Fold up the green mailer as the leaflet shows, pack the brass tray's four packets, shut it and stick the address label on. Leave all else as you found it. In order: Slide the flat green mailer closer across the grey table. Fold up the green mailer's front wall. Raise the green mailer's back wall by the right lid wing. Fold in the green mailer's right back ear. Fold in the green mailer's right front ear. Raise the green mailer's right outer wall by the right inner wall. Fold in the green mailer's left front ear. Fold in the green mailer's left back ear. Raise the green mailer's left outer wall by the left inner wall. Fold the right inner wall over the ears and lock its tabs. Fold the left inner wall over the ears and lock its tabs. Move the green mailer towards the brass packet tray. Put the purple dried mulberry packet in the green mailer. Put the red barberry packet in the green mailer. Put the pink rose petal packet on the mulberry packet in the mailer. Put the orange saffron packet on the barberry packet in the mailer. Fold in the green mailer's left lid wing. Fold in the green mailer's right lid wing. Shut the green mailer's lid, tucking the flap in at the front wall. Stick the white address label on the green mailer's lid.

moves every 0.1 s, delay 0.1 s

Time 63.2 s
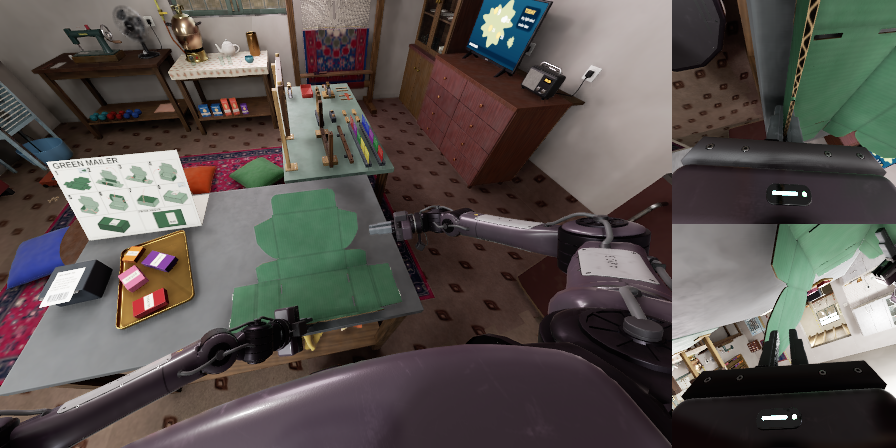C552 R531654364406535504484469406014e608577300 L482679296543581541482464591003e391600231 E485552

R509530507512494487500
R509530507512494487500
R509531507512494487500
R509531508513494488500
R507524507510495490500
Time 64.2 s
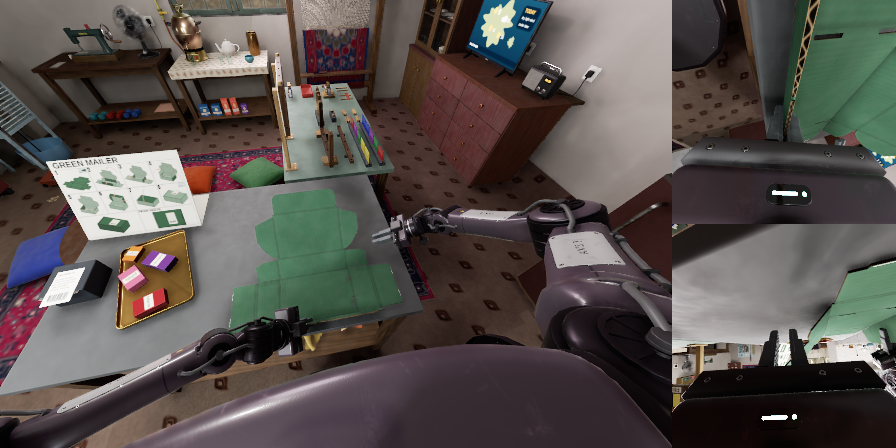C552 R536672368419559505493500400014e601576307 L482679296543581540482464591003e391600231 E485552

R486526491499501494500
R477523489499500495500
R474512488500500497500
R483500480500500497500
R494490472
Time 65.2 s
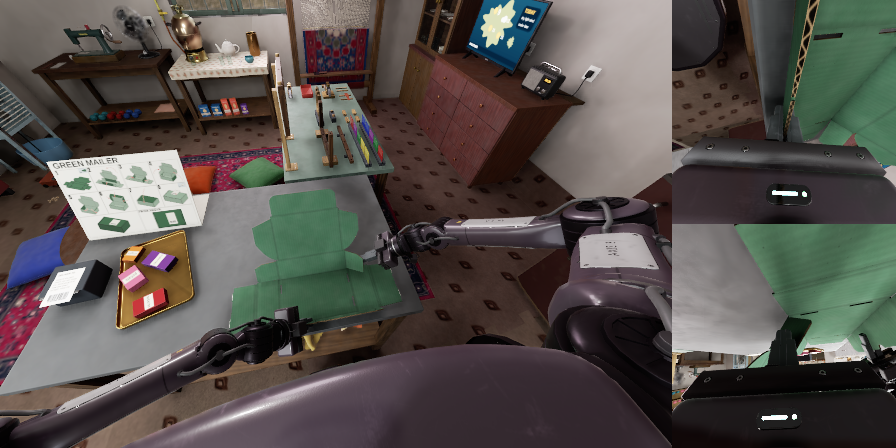C552 R519670345426567501498500400000e608570303 L482678296543581541482464591003e391600231 E485552

R466498491500483501500
R466505499499486500500
R468511504499492500500
R474513508500496500500
R482513509
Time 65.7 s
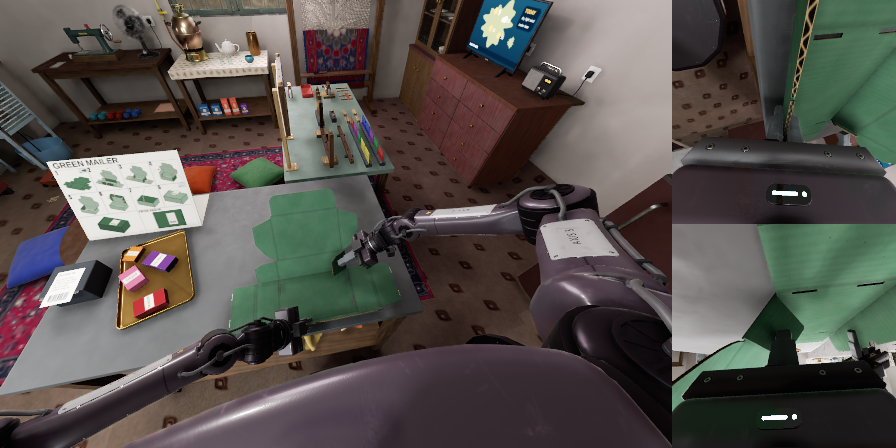C552 R502672343427567486519500402000e594574313 L482679296542581541482464591003e392600231 E485552

R493509506
R506504500
R525500490
R541499482
R547498478
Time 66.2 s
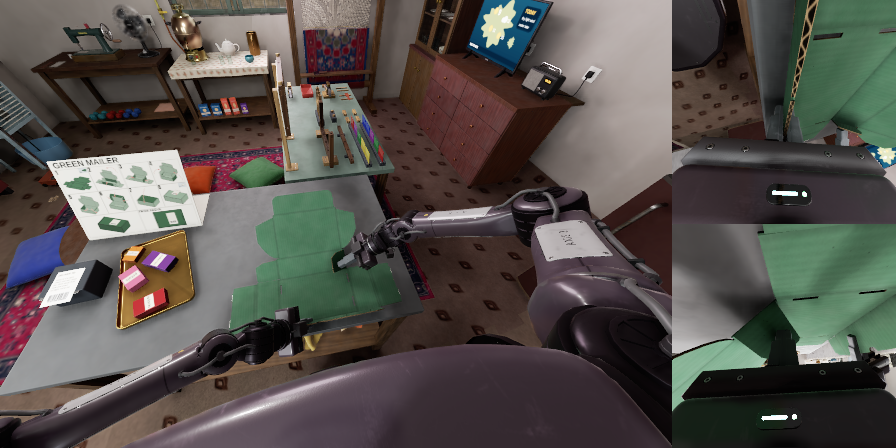C552 R510674340427567486518500402000e599573310 L483679296542581541482464591003e392600231 E485552

R546498478
R545499477
R543500476e527482477
R539502470
R533503464
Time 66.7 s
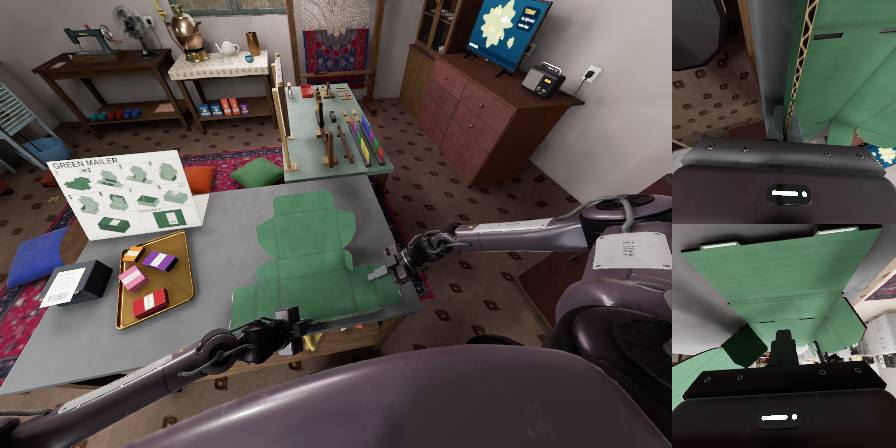C552 R533672326427567487518500402000e614565297 L482679296542581540482464591003e391600231 E485552

R529505459
R525507458
R518508458
R507509461
R489512474
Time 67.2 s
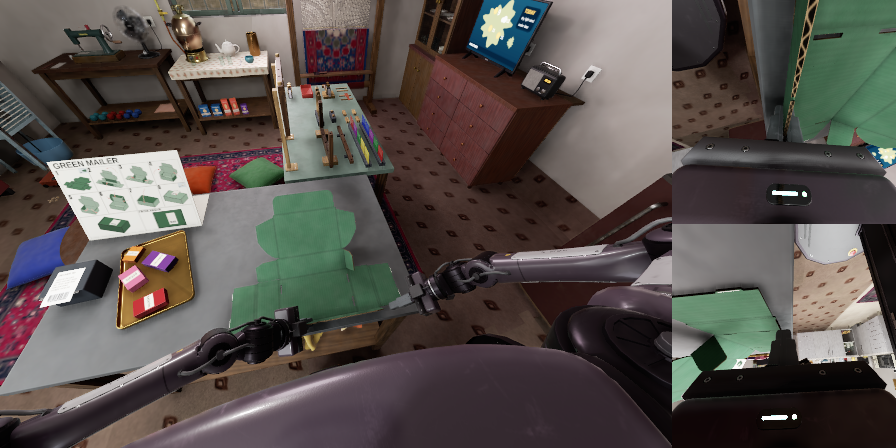C552 R544675303427567486518500402000e623562285 L482679296542581540482464591003e391600231 E485552

R475512491
R476504512
R483495526
R484491530
R480490528
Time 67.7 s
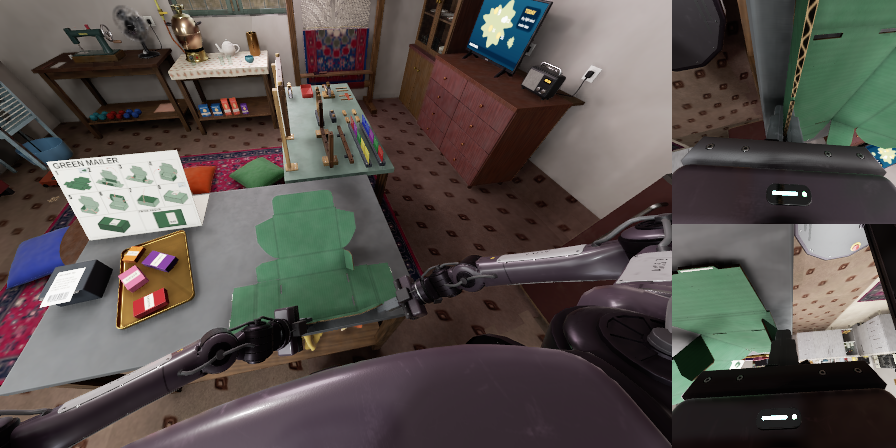C552 R533674308427567486518500402000e619565291 L482679296542581541482464591003e391600231 E485552

R472492521
R469494514
R480498507
R494500503
hold
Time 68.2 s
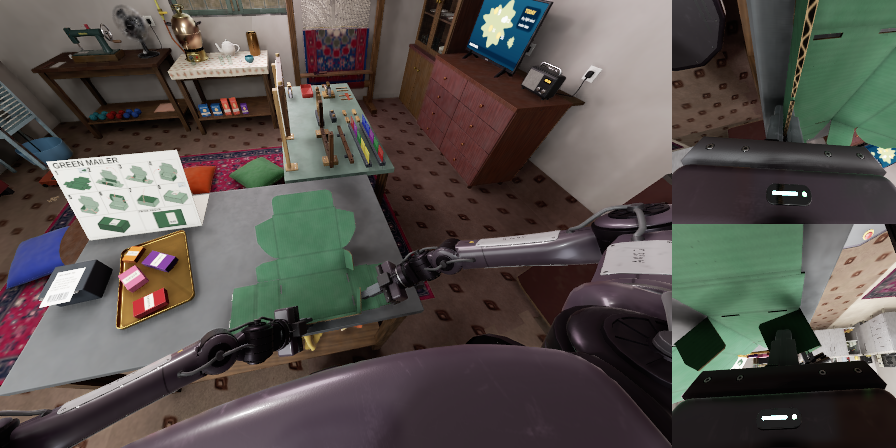C552 R522671314427567486519500402000e615567296 L482679296543581541482464591003e392600231 E485552

hold
R485502499
R470503495
R467505488
R474507483
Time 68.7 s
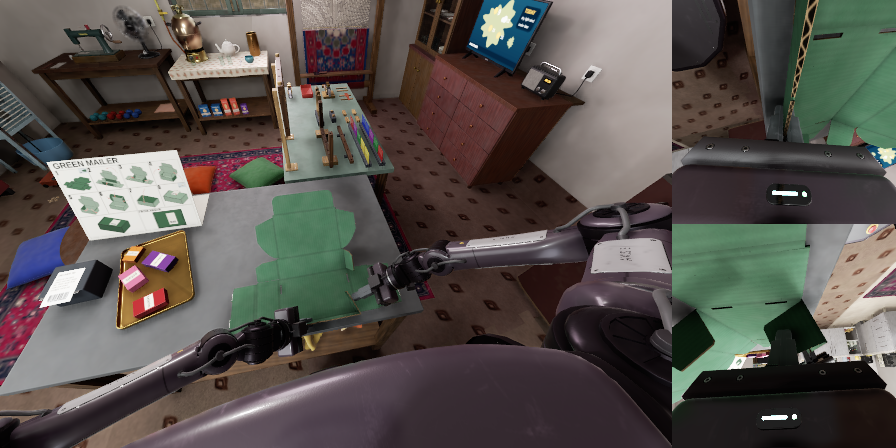C552 R512672311427567486519500402000e611571299 L482679296542581540482464591003e391600231 E485552

R483507483
R493505489
R506502501
R516498513500500499500e504489500
R528494525500500498500
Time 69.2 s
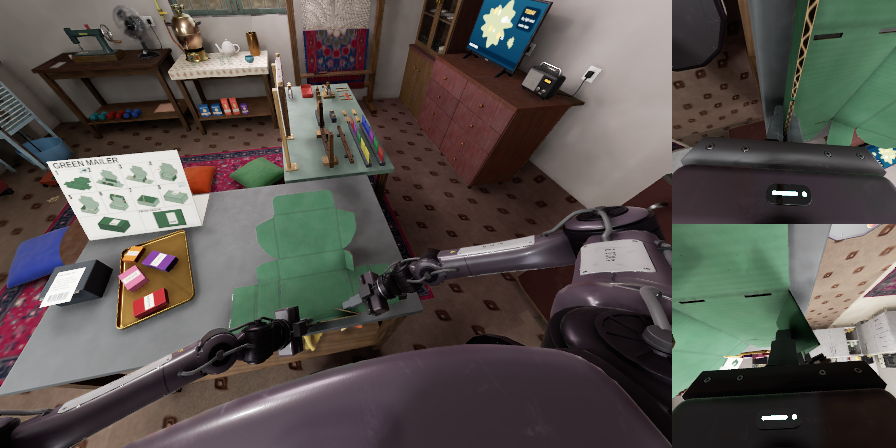C552 R511672308427567487518500402000e611571300 L482679296542581540482464591003e392600231 E485552

R536491532500500497500
R539491536500500497500
R539491534500499497500 L501501501
R541492531500500496500 L500498501500500497500
R544493526501500494500 L500494501500500495500
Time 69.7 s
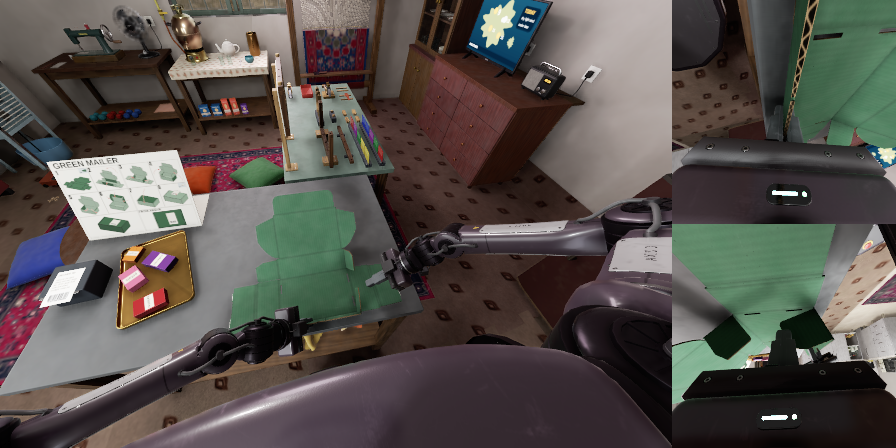C552 R531667325432572487518499402000e616563295 L482678296543580541481464591003e391599230 E485552

R548496519502500492500 L500492501500500495500
R551498514502500490500 L500491501500500495500
R551500511501500489500 L500492500501500494500
R547505510501500489500 L500493500501500495500
R531520506501499492500e499497502 L500496501500500497500
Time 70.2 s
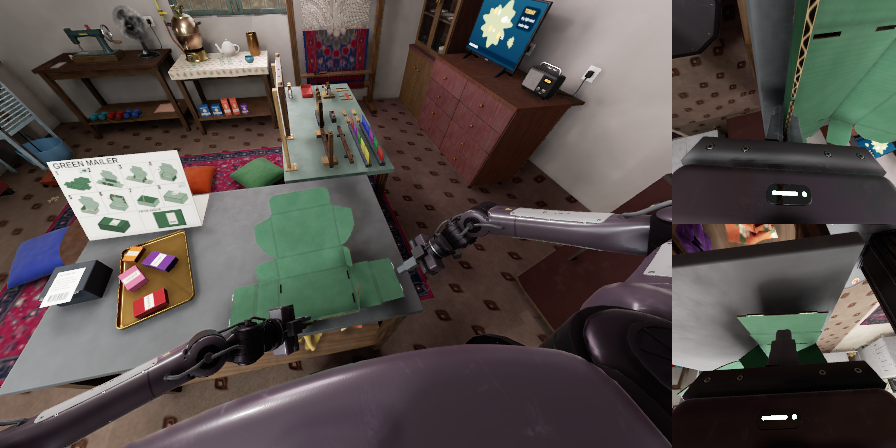C552 R558665333446583490518500402000e621559289 L481673296550576542479464591003e388596228 E485552

R513535503501499495500e492505513 L501500502499500498500
R500541502e488511517 L501502502
R494538500500501498500
R484523498
R476506497
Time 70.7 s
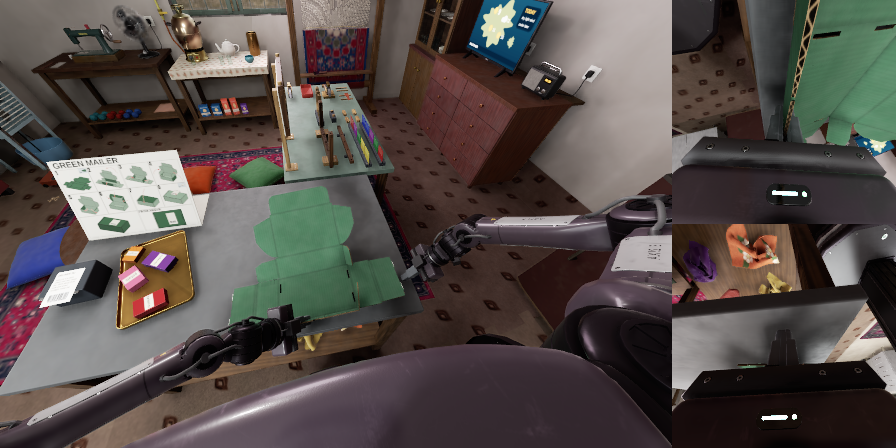C552 R557681333451586490518499402000e615564297 L481672296550576542478464591003e388596227 E485552

R479488497 L502505500500500500500
R487475499 L502508501499500501500
R490468500 L503509501498500502500
R487467499 L503509501499500502500
R480470498 L502509501499500502500
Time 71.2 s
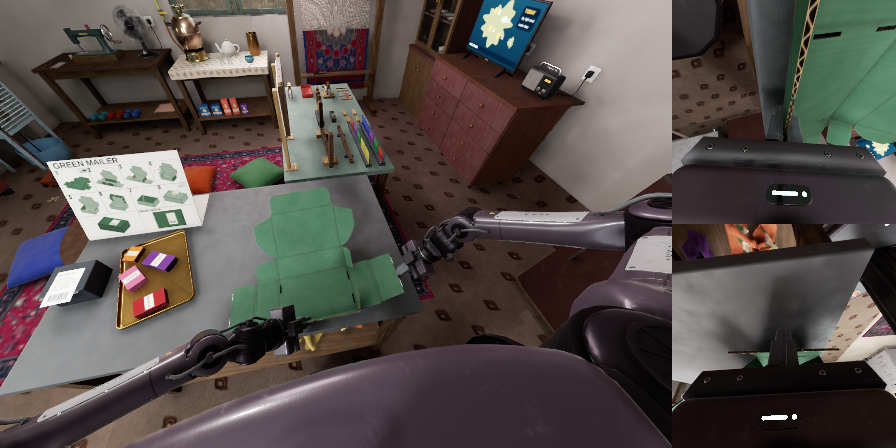C552 R548668331451587491518500402000e619559293 L482675296547578542480463591003e389598229 E485552

R473474496 L502510501498500503500
R467479496 L502509502498500503500
R465483495e493495511 L502509502499500503500
R464486495e490495515
R463489495 L501503500499501500500
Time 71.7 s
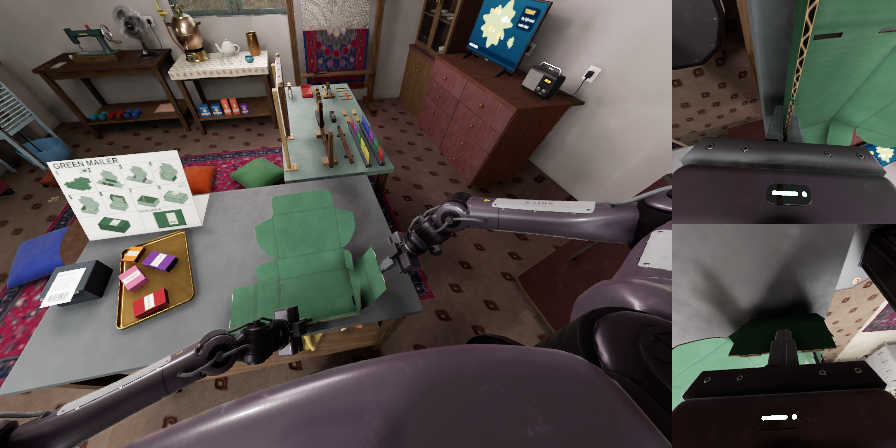C552 R531656328451587491518500402000e617557296 L482679296542580541481463591003e392600230 E485552

R462494494
R461498494 L501502501
R461503494 Le495494501
R464507494
R478506497
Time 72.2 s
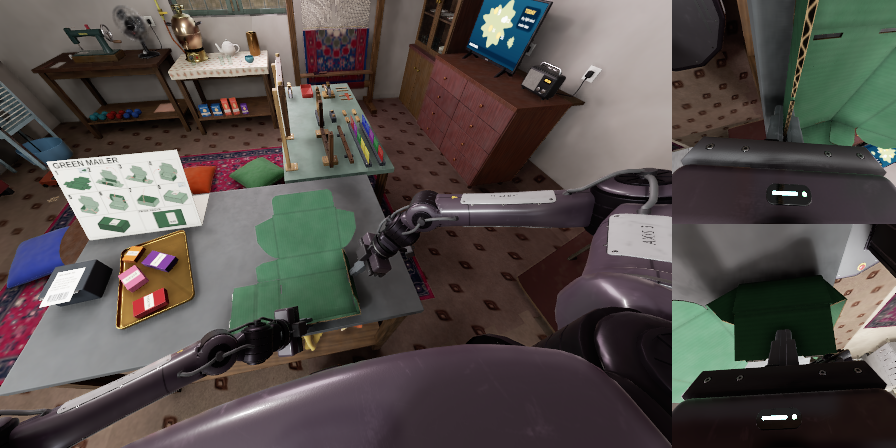C552 R510654324451587490518500402000e607560306 L482679296543581541482463591003e391599231 E485552

hold
R500502501
hold
hold
hold
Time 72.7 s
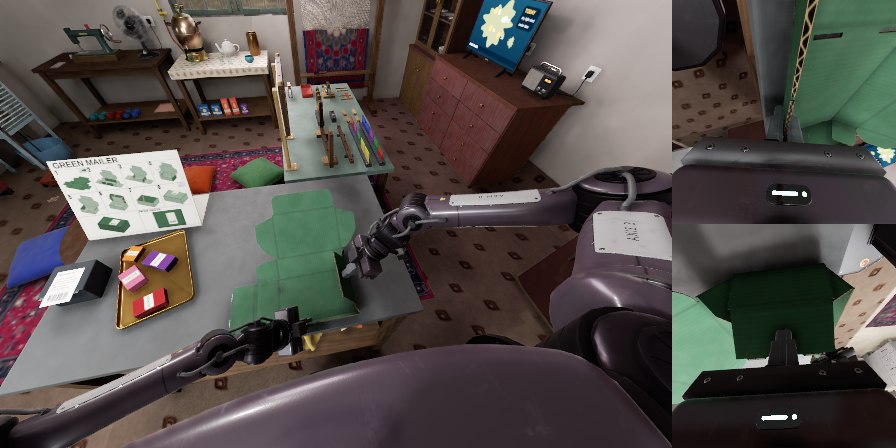C552 R508654324451586491518500402000e606560307 L482679296543581541482463591003e391599231 E485552

R511494503500499499536
R522486505500499498500
R526483506500500498500
R525484506500500498500
R523486505501500498500e511489489
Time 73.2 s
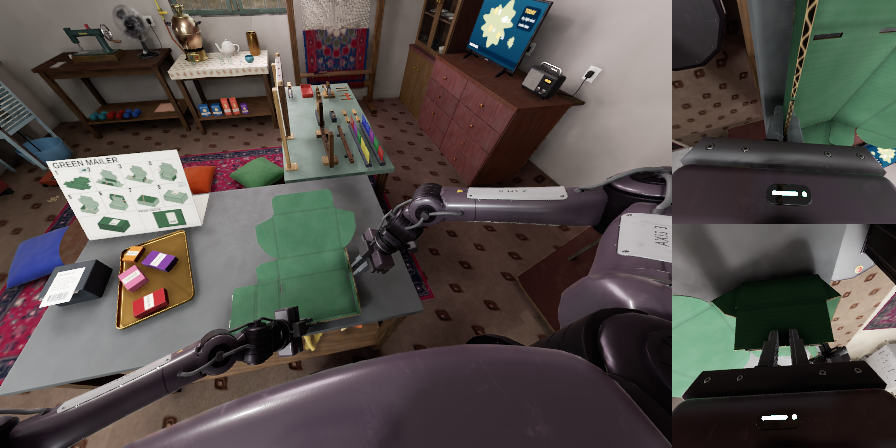C552 R518647325453588491519500402029e612556301 L482679296543581541482463591003e391599231 E485552

R518490500502500498500e509490490
R505502485506500500500
R493517471510500503500
R486524464512500504500
R484524462512500505500
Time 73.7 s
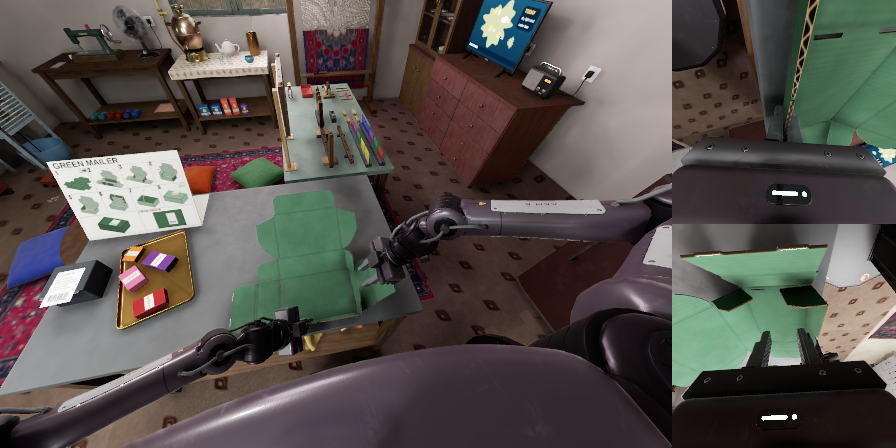C552 R519650315452588503519514403036e618557294 L482679296543581541482463591003e391599231 E485552

R483524462512499505500
R484523464512499504500
R484523469510500504500
R485524477508500503500
R486525491505500502500
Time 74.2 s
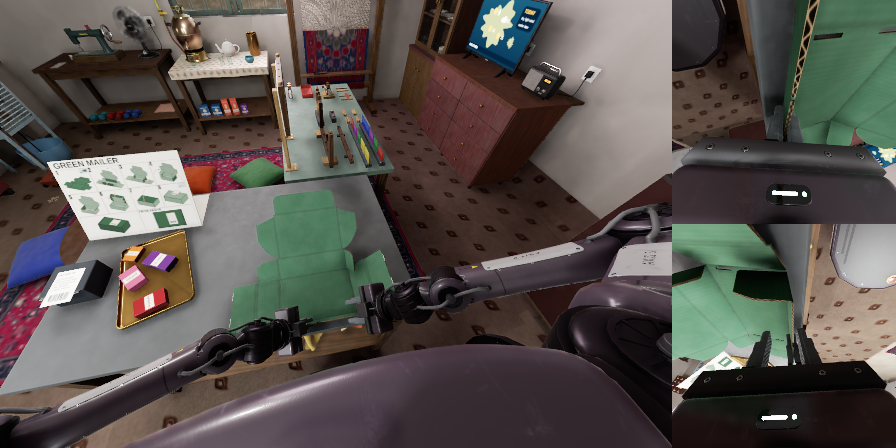C552 R510662297446582520518534408036e615568295 L482679296543581541482463591003e391599232 E485552

R485525502
R485524507
R485524508
R485525507
R487523506
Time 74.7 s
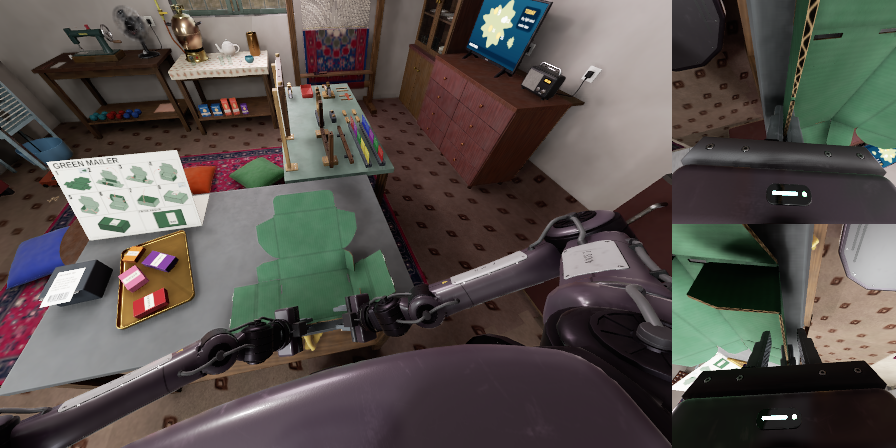C552 R501675299445581521518536408036e605579302 L482679296543581541482463591003e391599232 E485552

R492514505
hold
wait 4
R501501501
hold
hold
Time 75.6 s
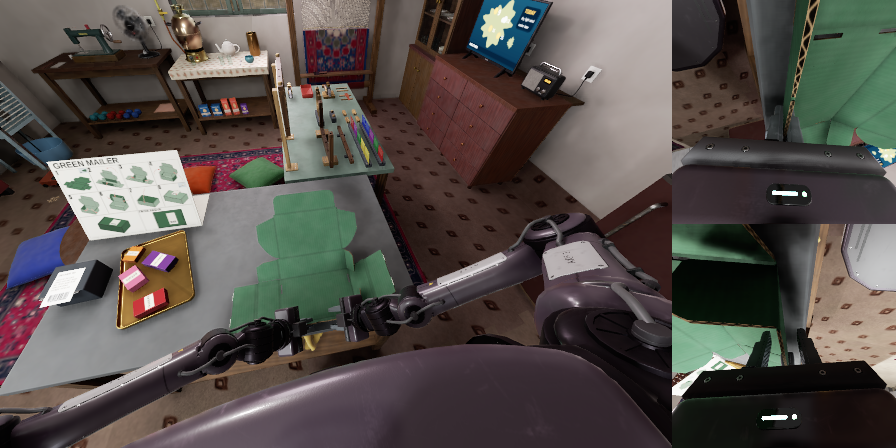C552 R499678300445581521517536408036e602581303 L482679296543581541482463591003e391599232 E485552

hold
R500502501500500500464
hold
hold
hold
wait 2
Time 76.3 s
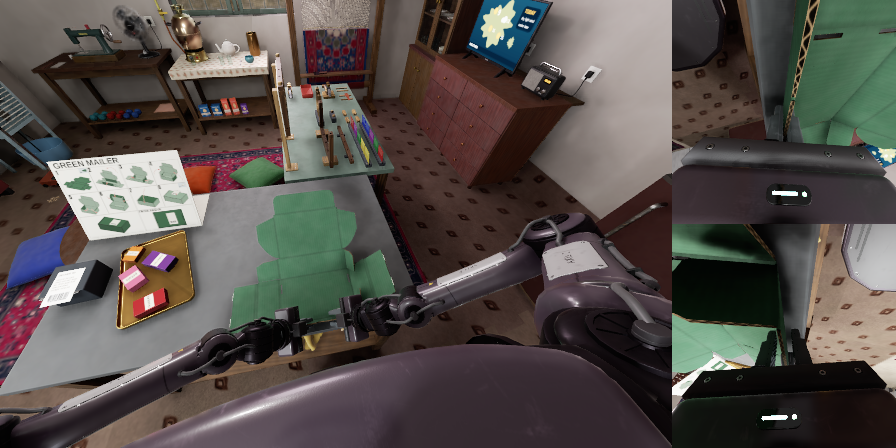C552 R499678300445581521517536408006e602582304 L482679296543581541482463591003e391599232 E485552

hold
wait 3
L501502501500500500517
hold
hold
hold
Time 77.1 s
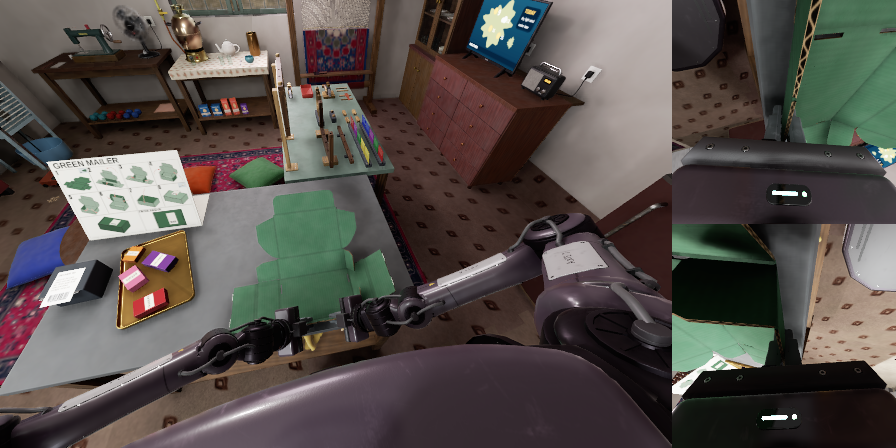C552 R499678300444580521517536409003e602582303 L482679296543581541482464591020e391599232 E485552

hold
hold
L498495499
L491485494
L486478490
L484475488
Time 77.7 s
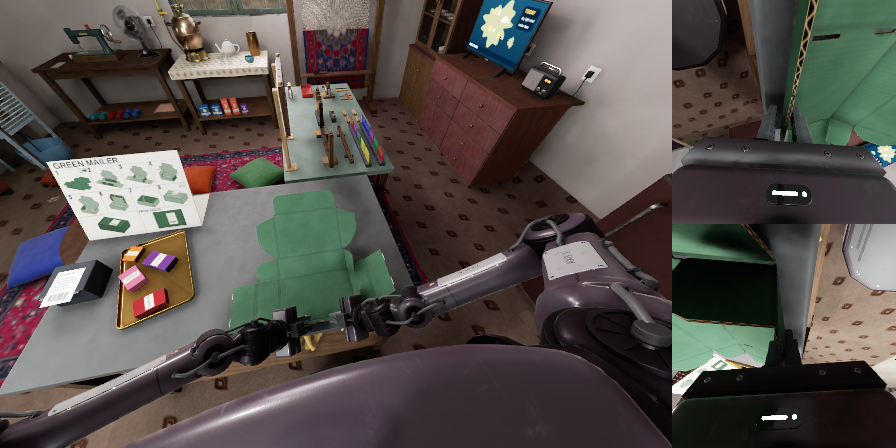C552 R499678300444580521518537409003e602582303 L480674294543581541482464591020e387595228 E485552

L484475488499501499500
L483478488497501498500
L481486488494501496500
L478496488490501492500
L477502488488502490500
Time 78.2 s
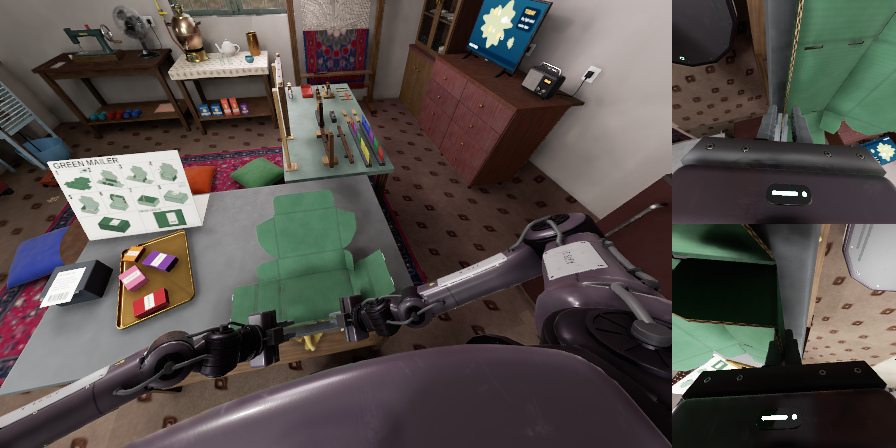C552 R499678300444580521517537409003e602582304 L470663287548581535482470594020e380581221 E485552

L476503488487502489500
L476503487487502489500
L476503487487502490500
L482502491490501492500
L493502497495500496500
